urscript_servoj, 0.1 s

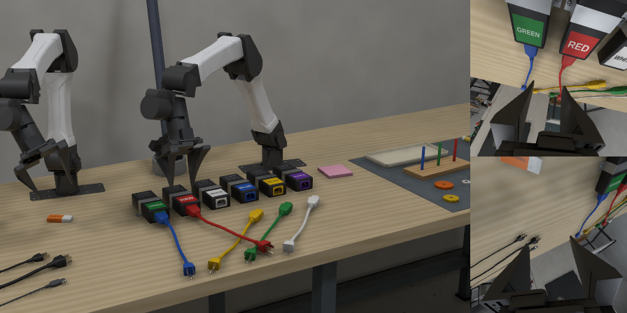R joints -24 -10 117 54 58 -25, 332 -342 122, 47 36 -80, -18 93 32, 75. L joints 55 28 74 60 115 62, 350 -46 102, 50 3 -86, -17 98 -7, 52. Camera 1884 -395 719, -90 29 -33, 31 95 -1
servoj([-0.4257, -0.1685, 2.0362, 0.9396, 1.0166, -0.4295]) # right
rq_move(0) # right
servoj([0.9556, 0.4963, 1.2943, 1.0516, 2.0098, 1.0775]) # left
rq_move(79) # left

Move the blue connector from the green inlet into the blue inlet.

servoj([1.0003, 0.6160, 1.1479, 1.0536, 2.0685, 1.1049]) # left
